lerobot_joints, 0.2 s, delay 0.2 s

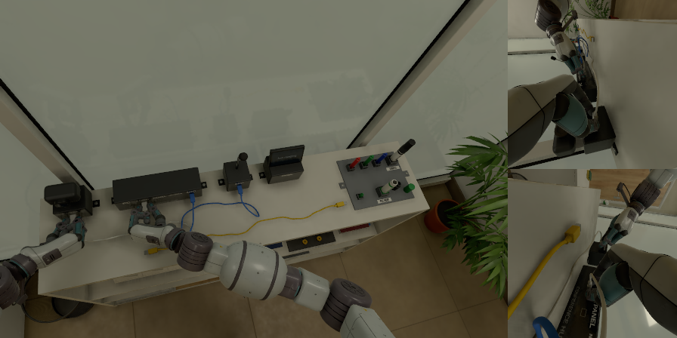R joints 43 4 -74 94 -1 -32 -35, 549 385 49, 85 30 -43, -31 95 6, 2, tips 21 42 153, 24 73 155, 8 56 78. L joints -39 65 22 103 -23 23 13, 494 588 50, 83 18 -52, -25 97 -7, 1, tips 21 -43 153, 24 -73 155, 9 -56 78. Torso joints 555. Camera 234 162 1054, 43 -10 -90, 3 -99 13
{"right_j1.pos": 43.5, "right_j2.pos": 4.4, "right_j3.pos": -74.5, "right_j4.pos": 94.1, "right_j5.pos": -0.9, "right_j6.pos": -31.8, "right_j7.pos": -35.1, "right_grip.pos": 2, "right_thumb_x.pos": 21.4, "right_thumb_y.pos": 42.4, "right_thumb_z.pos": 152.8, "right_index_x.pos": 23.9, "right_index_y.pos": 73.0, "right_index_z.pos": 155.1, "right_middle_x.pos": 8.5, "right_middle_y.pos": 56.3, "right_middle_z.pos": 78.3, "left_j1.pos": -39.4, "left_j2.pos": 65.4, "left_j3.pos": 22.0, "left_j4.pos": 102.7, "left_j5.pos": -23.5, "left_j6.pos": 23.1, "left_j7.pos": 12.8, "left_grip.pos": 1, "left_thumb_x.pos": 21.1, "left_thumb_y.pos": -42.7, "left_thumb_z.pos": 152.7, "left_index_x.pos": 23.9, "left_index_y.pos": -73.3, "left_index_z.pos": 155.3, "left_middle_x.pos": 8.9, "left_middle_y.pos": -55.7, "left_middle_z.pos": 78.3, "t1.pos": 554.6}

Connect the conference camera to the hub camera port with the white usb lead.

{"right_j1.pos": 44.2, "right_j2.pos": 4.0, "right_j3.pos": -74.4, "right_j4.pos": 92.2, "right_j5.pos": -0.2, "right_j6.pos": -30.7, "right_j7.pos": -35.1, "right_grip.pos": 0, "right_thumb_x.pos": 23.7, "right_thumb_y.pos": 65.2, "right_thumb_z.pos": 144.9, "right_index_x.pos": 27.9, "right_index_y.pos": 49.4, "right_index_z.pos": 146.2, "right_middle_x.pos": 8.4, "right_middle_y.pos": 56.3, "right_middle_z.pos": 78.2, "left_j1.pos": -37.0, "left_j2.pos": 66.1, "left_j3.pos": 19.8, "left_j4.pos": 101.2, "left_j5.pos": -23.1, "left_j6.pos": 23.3, "left_j7.pos": 12.7, "left_grip.pos": 0, "left_thumb_x.pos": 24.1, "left_thumb_y.pos": -66.3, "left_thumb_z.pos": 144.8, "left_index_x.pos": 27.9, "left_index_y.pos": -49.3, "left_index_z.pos": 146.2, "left_middle_x.pos": 8.9, "left_middle_y.pos": -56.2, "left_middle_z.pos": 79.1, "t1.pos": 554.8}
